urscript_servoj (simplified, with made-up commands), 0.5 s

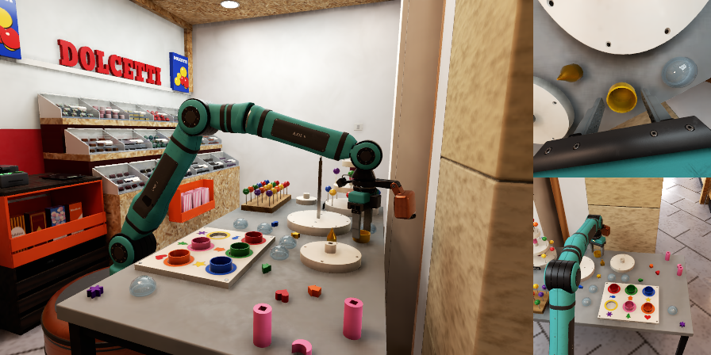R joints -20 28 78 0 74 20, 867 301 812, 0 0 -100, 0 100 0, 64. Camera 1222 -545 1101, -64 75 -15, 76 65 1
servoj([-0.3574, 0.4857, 1.3561, 0.0007, 1.2986, 0.3577])
rq_move(106)

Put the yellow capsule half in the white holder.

servoj([-0.3570, 0.4876, 1.3614, 0.0002, 1.2917, 0.3573])
rq_move(145)
